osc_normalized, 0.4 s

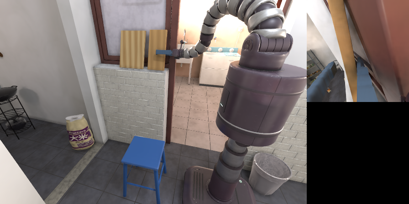R 605 -538 1091, 95 -29 -8, -30 -92 -24, 78. Camera 301 738 1319, 25 -84 -48, -96 -28 -1

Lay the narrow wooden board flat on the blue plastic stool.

[0.102, 0.102, 0.006, 0.005, -0.007, -0.004, 0.19]
